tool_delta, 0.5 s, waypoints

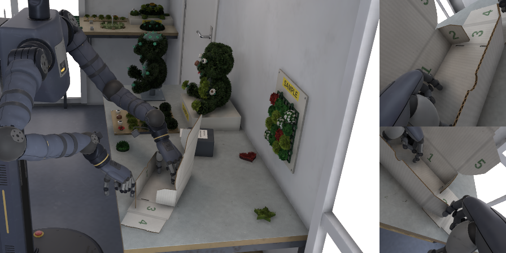R -167 982 1421, 0 100 0, 100 0 -1, 47, tips 15 4 125, 15 88 126, 6 44 72, -10 40 63, -21 39 57. L -16 1022 1608, 1 100 0, -64 1 77, 49, tips 15 -2 124, 14 -89 125, 6 -44 69, -10 -41 62, -21 -40 56. Base. Camera 1038, 3 45 89, 100 -7 0

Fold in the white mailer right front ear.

R537552498500500500503t500499500i500504499m500500503r500500502l500500502 L499505521497500500498t500498500i501500501m500500502r500501502l501500502 B500500500
